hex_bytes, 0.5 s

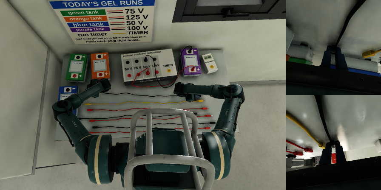R 366 1172 371, 70 71 3, -5 1 100, 12. L -368 1176 400, -71 71 2, -3 0 -100, 12. Base. Camera 1193, 0 95 30, 100 0 0

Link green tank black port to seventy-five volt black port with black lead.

62D84D4247F0A8BAACFFF73C7A662E80F9954D8FFF800800800
